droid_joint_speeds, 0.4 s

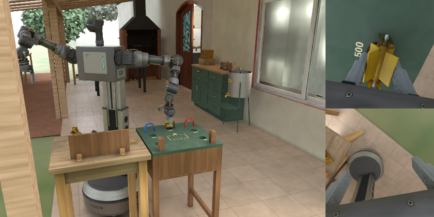R joints 131 40 -128 108 -72 26 152, 500 -333 404, 0 0 -100, 0 -100 0, 110. L joints 95 127 -147 112 -40 -20 17, 22 577 43, 1 0 -100, -77 -64 0, 42. Torso joints 881. Base. Camera 1910 1307 747, -89 -37 -28, -38 92 -1

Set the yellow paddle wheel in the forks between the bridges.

[0.00, 0.00, 0.00, 0.00, 0.00, 0.00, 0.00, 0.00, 0.00, 0.00, 0.00, 0.00, 0.00, 0.00, 0.00, 0.43, 0.000, 0.000, 0.000, 0.000]
